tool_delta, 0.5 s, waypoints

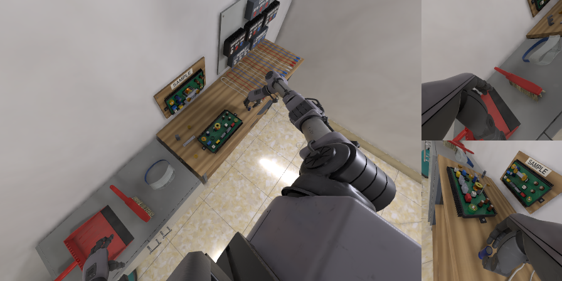R 270 803 560, 0 100 0, -100 0 3, 25, tips 15 27 124, 22 67 126, 5 67 125, -11 40 65, -27 37 59. L -386 691 -213, -9 100 -1, 63 4 -78, 96, tips 15 12 123, 26 -105 124, 5 -106 125, -16 -106 122, -40 -102 103. Base. Camera 1665, 0 93 36, 100 0 0

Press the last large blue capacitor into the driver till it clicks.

R502499509500500500485t500505500i499489500m500491500r500500500l500500500 L500500500 B500500500
